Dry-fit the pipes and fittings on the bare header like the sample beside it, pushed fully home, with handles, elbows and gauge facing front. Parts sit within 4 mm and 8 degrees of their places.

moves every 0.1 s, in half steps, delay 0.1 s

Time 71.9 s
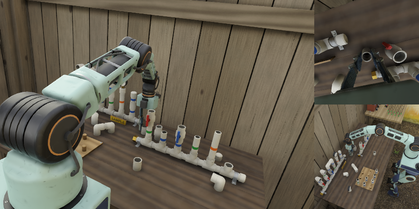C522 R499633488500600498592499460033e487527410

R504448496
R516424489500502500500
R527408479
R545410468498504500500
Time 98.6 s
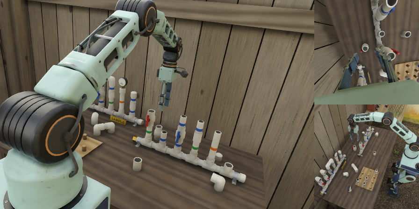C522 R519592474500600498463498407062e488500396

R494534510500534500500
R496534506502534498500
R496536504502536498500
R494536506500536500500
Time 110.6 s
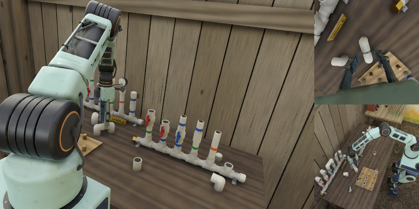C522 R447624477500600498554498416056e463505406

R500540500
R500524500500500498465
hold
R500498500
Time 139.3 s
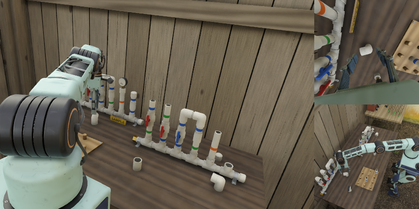C522 R428619500500600498517498402071e445540416

R498536498500500502500
R498552498
R500554500
R500544502
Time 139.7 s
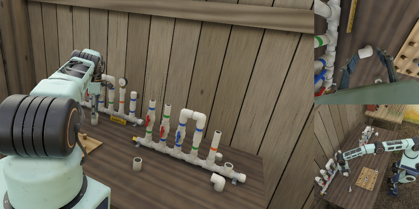C522 R428628500499600498517498402071e446542416

R500522502500500500467
hold
hold
R500498500
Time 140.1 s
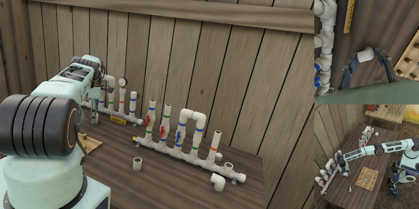C522 R428632500499600498517498402057e445548416

R500492500
R500470500
R502446500500496500500
R506422498500486500500
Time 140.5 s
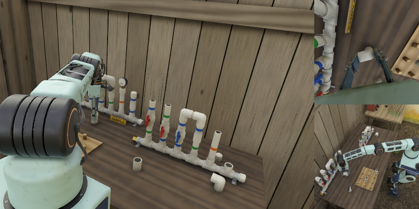C522 R428628500499600498518498402050e445545416

R510412494500476500500
R514418491500470500500
R516430489498466502500
R518440489498464502500
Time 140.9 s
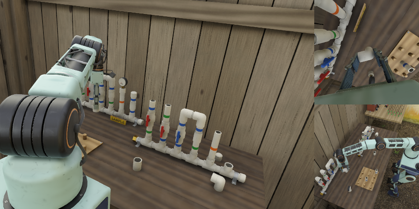C522 R430610499499600498536499407050e448531415

R521444487500462500500
R525444485500464500500
R529444485500462500500e529452485
R531450483500462500500e533454485
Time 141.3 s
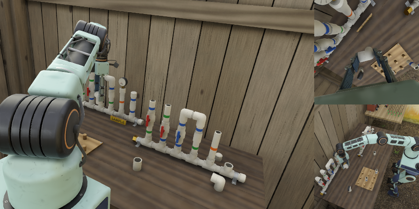C522 R435597496499600498561499421050e452519412

R533452481500464500500
R537454478500464500500
R541456478498462500500
R543462476498462500500
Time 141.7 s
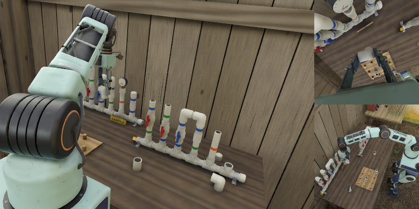C522 R443587492499600498581500442050e459508407

R545466474500464500500
R547466474500462500500
R547470474498462500500
R549476474498464500500
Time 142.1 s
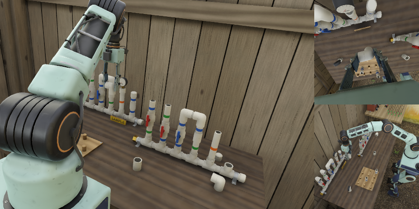C522 R453579486499600498595500468050e466499402

R551476472500464502500
R551478472500464502500
R551480472500462500500
R553484472500462498500
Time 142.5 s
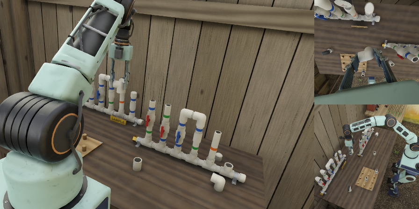C522 R464574480499600498600501496050e474492395

R553486472500462500500
R555488472498464500500
R555488470498464500500
R553488470500462500500
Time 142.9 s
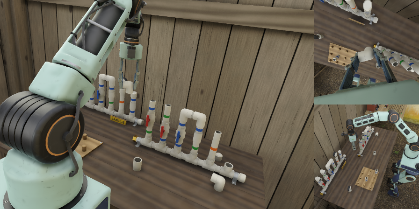C522 R476571474499600498597501524050e480487389

R553488470500462500500
R555490470500462500500
R555490472500462500500e535490471
R553488470498462500500
